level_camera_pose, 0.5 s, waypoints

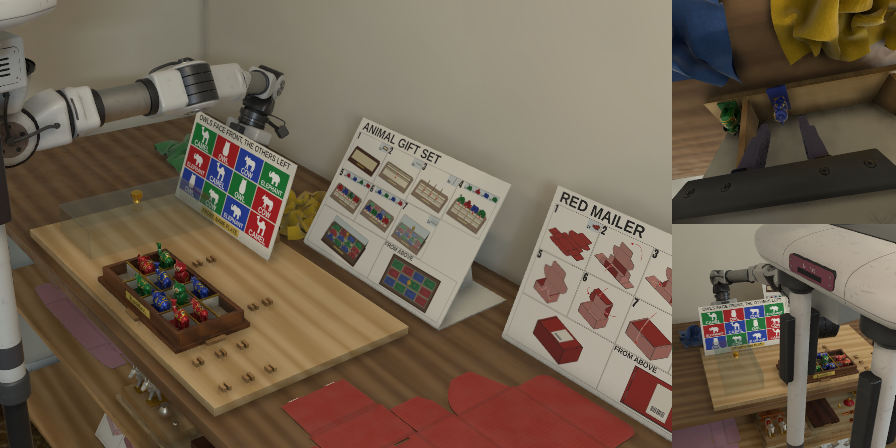R -194 813 1866, -33 89 -32, 68 -1 -73, 40. Base. Camera 913, 2 44 90, 100 -5 0
R452703716467589468568499427040 B500500500

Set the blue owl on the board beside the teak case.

R448717714465587466569500428040
